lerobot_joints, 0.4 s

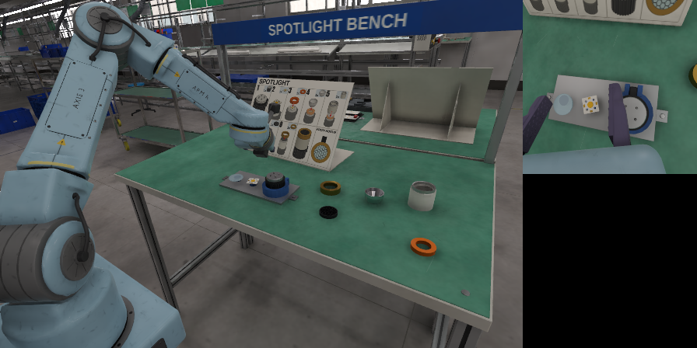R joints -33 45 -58 119 -43 -64 -99, 636 -12 137, 74 24 -63, 29 -96 -3, 72. Torso joints 522. Base. Camera 1 -463 457, 70 54 -46, 58 -81 -8
{"j1.pos": -33.5, "j2.pos": 44.6, "j3.pos": -57.8, "j4.pos": 118.5, "j5.pos": -43.2, "j6.pos": -64.5, "j7.pos": -99.4, "grip.pos": 100, "t1.pos": 521.8, "forward.pos": 0.0, "left.pos": 0.0, "turn_left.pos": 0.0}

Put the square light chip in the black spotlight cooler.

{"j1.pos": -34.2, "j2.pos": 44.9, "j3.pos": -58.2, "j4.pos": 118.5, "j5.pos": -43.7, "j6.pos": -65.5, "j7.pos": -100.9, "grip.pos": 100, "t1.pos": 521.2, "forward.pos": 0.0, "left.pos": 0.1, "turn_left.pos": 0.0}
